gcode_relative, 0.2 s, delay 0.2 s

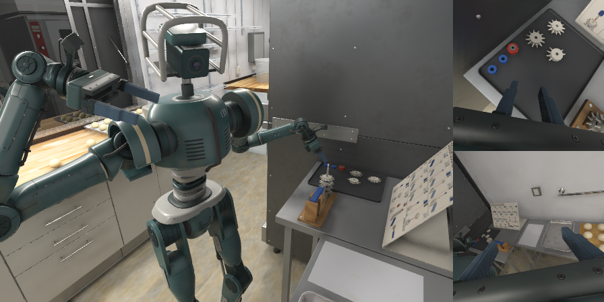R 230 -243 553, 67 64 -37, 67 -74 -8, 110. L 177 649 97, 42 39 -82, 69 -73 1, 36. Base. Camera 721 -463 677, -68 60 -41, 68 73 -5

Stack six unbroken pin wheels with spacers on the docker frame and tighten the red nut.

T2 G91 G1 X-8.6 Y29.8 Z-12.5 A-0.2 B-0.1 C7.6 S35.8
